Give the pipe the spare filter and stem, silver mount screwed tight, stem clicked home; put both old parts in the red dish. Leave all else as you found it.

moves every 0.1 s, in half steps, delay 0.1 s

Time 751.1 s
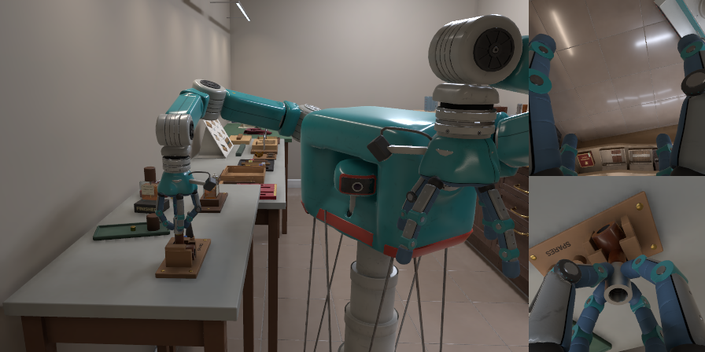C514 R452584478500600500408500460015t500487621i514500621m500515621r486500621e459520550 L553549370500600501454499589126t500573623i573500623m500427623r427500623e622512385

R502498500502390498500r543500449
R502498500500392498500
R502498502500392500500
R502496502502390500500e498508502
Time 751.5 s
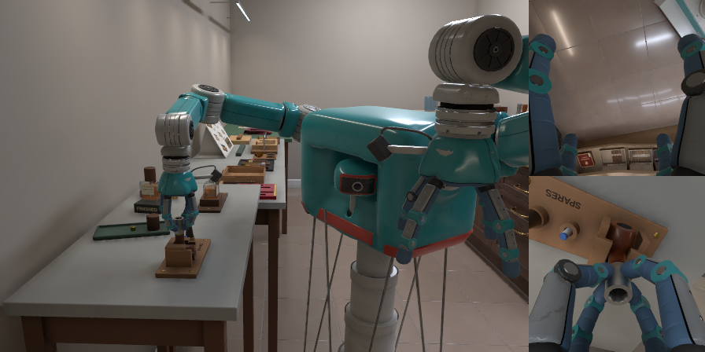C514 R452584479500600500477500403015t500487621i514500621m500515621r486500621e458524551 L553549370500600501454499589126t500573623i573500623m500427623r427500623e622511385

R502496500502390500500
R502498500500390500500
R502498502500390498500e498508500
R500496500502390500500
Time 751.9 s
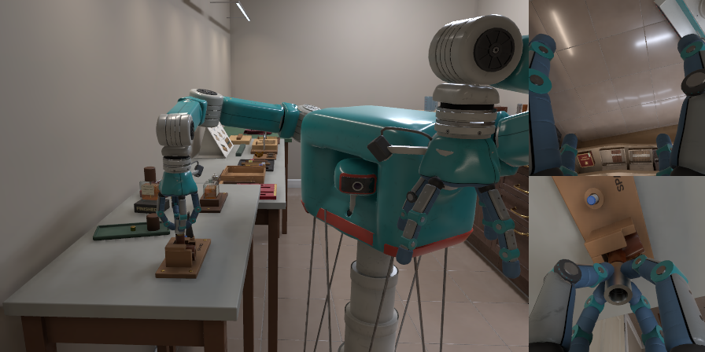C514 R452584479500600500547500412015t500487621i514500621m500515621r486500621e457526551 L553549370500600501454499589126t500573623i573500623m500427623r427500623e623511385

R500496500502390500500
R502496500500390500500
R502498502500390500500e498506502
R502498502502390500500
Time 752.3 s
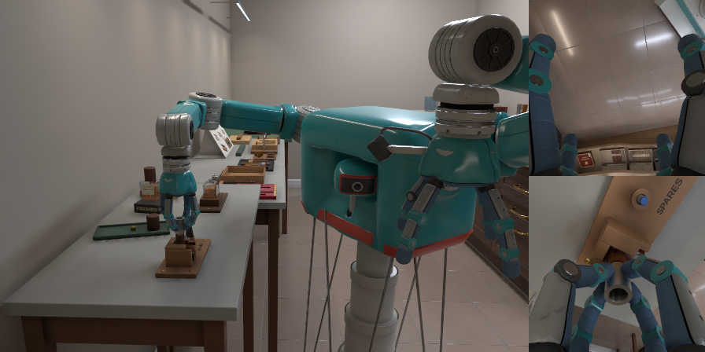C514 R452584479500600500599500486015t500487621i514500621m500515621r486500621e457528551 L553549370500600501454499589126t500573623i573500623m500427623r427500623e622511385

R502496500502390500500
R502496500500390498500
R500496502500392498500e500502502
R500498502500390500500
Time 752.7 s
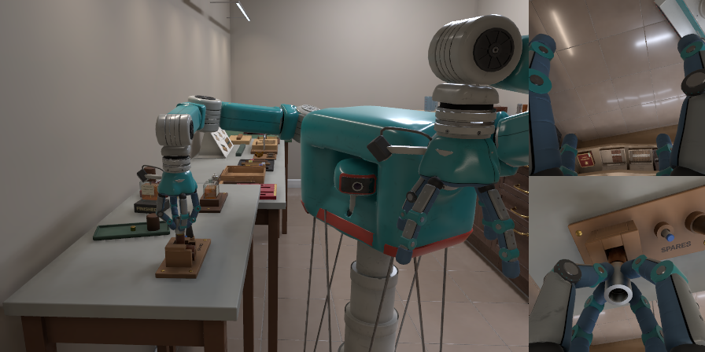C514 R452584479500600500577500563015t500487621i514500621m500515621r486500621e457530551 L553549370500600501454499589126t500573623i573500623m500427623r427500623e622512385

R502496500502396500500
R502496500500420500500
R502498500500446500500
R502494502500474500500
